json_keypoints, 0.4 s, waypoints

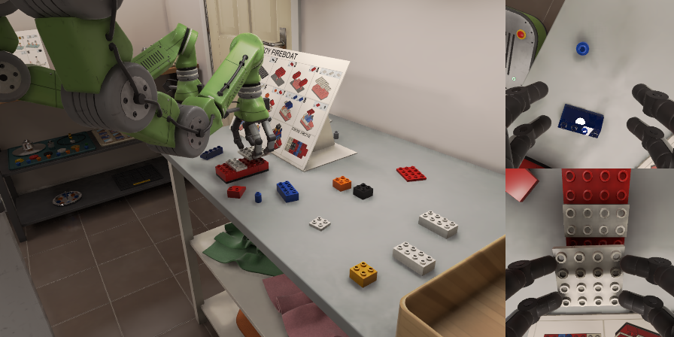R 517 -50 57, -1 0 -100, 24 97 0, 54, tips 18 -36 138, 18 34 135, -18 34 135, -18 -34 135. L 500 183 75, 0 0 -100, 95 31 0, 78, tips 19 47 146, 18 -47 147, -18 -47 146, -18 47 147. Base. Camera -127 -745 469, 61 66 -44, 71 -70 -7
{"right": {"points": [518.2, -49.3, 177.1, 508.2, -85.5, 57.3, 525.9, -13.6, 56.9], "thumb": [18.3, -36.0, 138.3], "index": [18.4, 34.0, 135.1], "middle": [-18.4, 34.3, 134.9], "ring": [-18.4, -34.4, 135.2]}, "left": {"points": [500.7, 183.5, 195.0, 546.8, 198.6, 74.8, 453.5, 168.1, 75.2], "thumb": [18.8, 47.0, 146.4], "index": [18.4, -47.1, 146.8], "middle": [-18.4, -46.9, 146.4], "ring": [-18.4, 46.5, 146.8]}, "base": [0.0, 0.0, 0.000]}

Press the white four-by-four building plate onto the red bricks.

{"right": {"points": [518.7, -44.4, 173.1, 510.1, -72.2, 52.9, 526.1, -15.0, 53.3], "thumb": [18.3, -30.0, 137.2], "index": [18.4, 24.4, 132.4], "middle": [-18.4, 23.7, 132.2], "ring": [-18.4, -24.1, 132.3]}, "left": {"points": [500.6, 183.3, 195.0, 546.4, 198.3, 74.8, 453.6, 168.0, 75.3], "thumb": [18.8, 46.8, 146.4], "index": [18.4, -46.8, 146.8], "middle": [-18.4, -47.0, 146.4]}}
